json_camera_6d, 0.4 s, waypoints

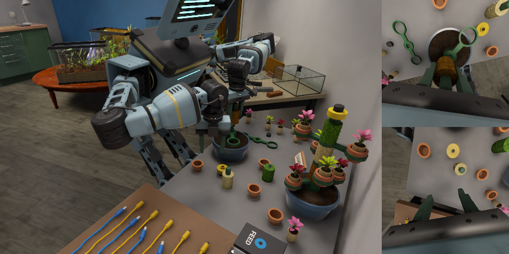R 74 76 807, 2 87 50, 100 0 -5, 58. L 191 -53 1017, 1 86 51, -91 23 -35, 43. Base. Camera 1373, -2 -86 -50
{"right": {"position": [0.074, 0.076, 0.807], "rotation": [0.042, -0.500, 0.865, 0.999, 0.002, -0.047], "gripper": 0.058}, "left": {"position": [0.191, -0.053, 1.017], "rotation": [0.419, 0.460, -0.783, -0.908, 0.226, -0.353], "gripper": 0.043}, "base": [0.000, 0.000, 0.000]}

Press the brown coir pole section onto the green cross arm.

{"right": {"position": [0.074, 0.077, 0.807], "rotation": [0.042, -0.500, 0.865, 0.999, 0.002, -0.048], "gripper": 0.058}, "left": {"position": [0.184, -0.029, 1.017], "rotation": [0.418, 0.456, -0.785, -0.908, 0.220, -0.356], "gripper": 0.028}, "base": [0.000, 0.000, 0.000]}
